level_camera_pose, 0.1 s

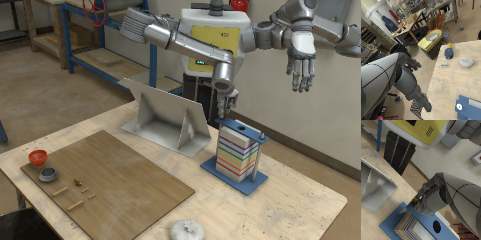R 215 696 1201, 0 100 0, 48 0 88, 14, tips 15 31 135, 25 63 136, 7 60 135, -11 47 60. L 383 440 998, 0 100 0, -2 0 100, 104, tips 9 10 133, 25 -112 135, 6 -113 135, -11 -113 131. Base. Camera 953, 3 52 85, 100 -6 0
R554674550500600500548500588014t500500500i500500500m500500500r500500500 L596610499500600500498500600104t500500500i500500500m500500500r500500500 B500500500

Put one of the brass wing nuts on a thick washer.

R554673551500600500548500588021t500498499i500506500m500510500r500499503 L596610500
